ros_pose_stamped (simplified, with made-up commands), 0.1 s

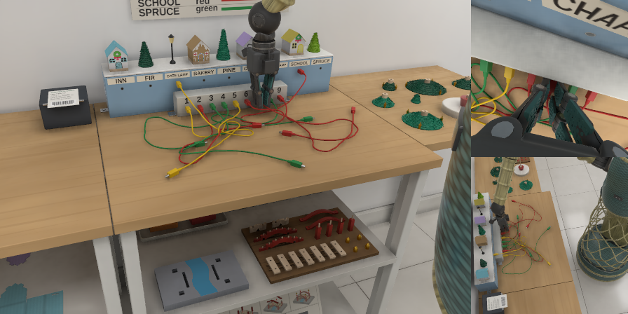R 681 -571 839, -2 1 -100, -66 -75 1, 11. Camera 227 452 1299, 40 -76 -51, -88 -47 2
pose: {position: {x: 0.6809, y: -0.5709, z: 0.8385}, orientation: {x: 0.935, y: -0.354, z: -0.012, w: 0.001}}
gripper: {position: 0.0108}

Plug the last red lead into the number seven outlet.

pose: {position: {x: 0.6852, y: -0.5765, z: 0.8378}, orientation: {x: 0.935, y: -0.355, z: -0.006, w: 0.002}}
gripper: {position: 0.0000}
